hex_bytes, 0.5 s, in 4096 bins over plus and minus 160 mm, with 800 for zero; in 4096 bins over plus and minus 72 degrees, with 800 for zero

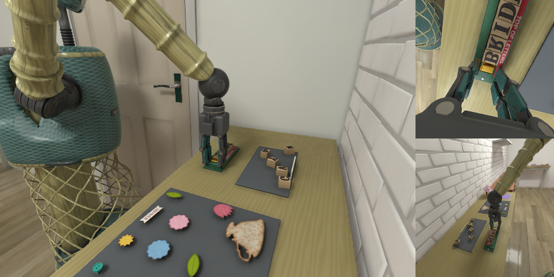R 16 317 619, 0 100 1, 90 0 -43, 40. Base. Camera 355, -1 38 93, 100 1 0

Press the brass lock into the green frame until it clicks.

80B7CA5A38017F57FFA52800800800
